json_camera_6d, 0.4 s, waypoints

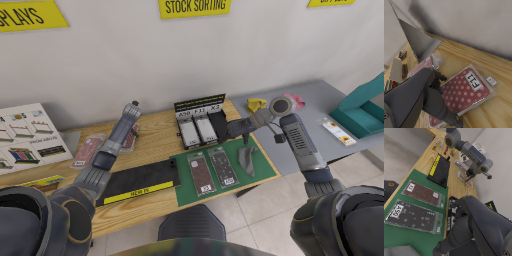R 182 64 581, 0 60 80, -100 0 -1, 72, tips 15 -12 123, 15 104 124, 6 44 74, -10 40 66, -22 39 59. L -380 42 757, 0 60 80, 100 0 0, 70, tips 15 12 123, 16 -102 125, 6 -44 74, -10 -40 66, -21 -40 59. Base. Head 0 53. Camera 655, 0 -60 -80
{"right": {"position": [0.182, 0.064, 0.581], "rotation": [0.003, 0.802, -0.597, -1.000, 0.000, -0.005], "gripper": 0.072, "thumb": [0.015, -0.012, 0.123], "index": [0.015, 0.104, 0.124], "middle": [0.006, 0.044, 0.074], "ring": [-0.010, 0.040, 0.066], "little": [-0.022, 0.039, 0.059]}, "left": {"position": [-0.380, 0.042, 0.757], "rotation": [0.001, -0.799, 0.601, 1.000, 0.001, -0.001], "gripper": 0.070, "thumb": [0.015, 0.012, 0.123], "index": [0.016, -0.102, 0.125], "middle": [0.006, -0.044, 0.074], "ring": [-0.010, -0.040, 0.066], "little": [-0.021, -0.040, 0.059]}, "base": [0.000, 0.000, 0.000], "head": [-0.001, 0.924]}

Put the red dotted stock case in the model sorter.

{"right": {"position": [0.188, 0.067, 0.578], "rotation": [0.003, 0.801, -0.598, -1.000, 0.005, 0.002], "gripper": 0.071, "thumb": [0.015, -0.012, 0.123], "index": [0.015, 0.105, 0.124], "middle": [0.006, 0.044, 0.074], "ring": [-0.010, 0.040, 0.066], "little": [-0.021, 0.039, 0.059]}, "left": {"position": [-0.380, 0.044, 0.760], "rotation": [0.001, -0.800, 0.600, 1.000, 0.001, 0.000], "gripper": 0.059, "thumb": [0.015, 0.005, 0.124], "index": [0.015, -0.099, 0.125], "middle": [0.006, -0.044, 0.074], "ring": [-0.010, -0.040, 0.066], "little": [-0.021, -0.040, 0.059]}, "base": [0.000, 0.000, 0.000], "head": [0.002, 0.924]}
